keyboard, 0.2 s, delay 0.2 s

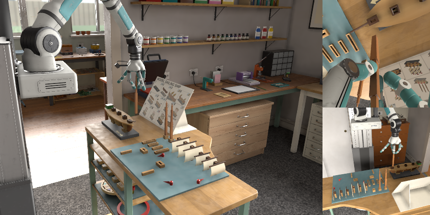R -133 395 1566, 2 100 1, 73 -2 69, 11, tips 0 -11 147, 112 -36 130, 11 15 146, -6 9 148, -112 -36 130. Base. Camera 703, 0 31 95, 100 -2 0

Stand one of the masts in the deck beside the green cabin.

> a39 f2 w37 x11
